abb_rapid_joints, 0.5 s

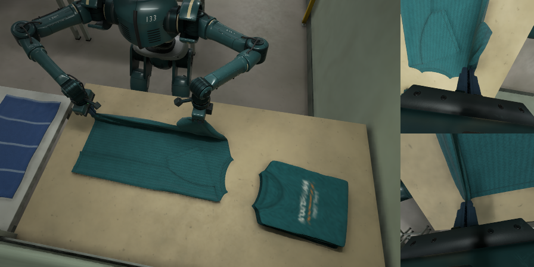R joints 98 40 -110 101 -80 79 -32, 438 -175 884, -12 0 -99, 99 0 -12, 3. L joints 102 66 -94 104 -84 95 -52, 441 338 991, 1 1 -100, -100 0 -1, 3. Torso joints 365. Base. Camera 1000 448 1934, -47 -9 -88, -21 98 1
T_ROB_R: MoveAbsJ [98.2,39.8,-109.8,100.6,-80.1,78.5,-32.0], vmax, fine, tool0;
T_ROB_R: g_MoveTo 2.6;
T_ROB_L: MoveAbsJ [102.2,65.9,-94.5,103.8,-84.2,95.3,-52.0], vmax, fine, tool0;
T_ROB_L: g_MoveTo 2.7;
Set_torso [365.0];
Set_base [0.0,0.0,0.0];

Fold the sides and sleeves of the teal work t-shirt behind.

T_ROB_R: MoveAbsJ [95.0,34.3,-108.8,86.8,-75.4,82.2,-40.7], vmax, fine, tool0;
T_ROB_R: g_MoveTo 0.4;
T_ROB_L: MoveAbsJ [98.0,52.4,-96.5,81.1,-86.3,89.4,-61.5], vmax, fine, tool0;
T_ROB_L: g_MoveTo 5.5;
Set_base [0.1,0.0,0.0];
